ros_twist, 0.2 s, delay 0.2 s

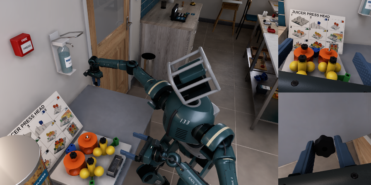R 203 -778 84, -3 0 -100, 42 -91 -1, 35. L 400 -3 301, 48 -87 -7, -87 -48 -7, 110. Base. Camera 741 500 1078, -47 -63 -62, -82 57 4

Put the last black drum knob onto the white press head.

right_twist: {linear: {x: 0.082, y: 0.062, z: 0.059}, angular: {x: 0.04, y: 0.01, z: 0.39}}
right_gripper: {position: 0.000}
left_twist: {linear: {x: 0.000, y: 0.000, z: 0.000}, angular: {x: 0.00, y: 0.00, z: 0.00}}
left_gripper: {position: 0.110}
cmd_vel: {linear: {x: 0.000, y: 0.000}, angular: {z: 0.00}}
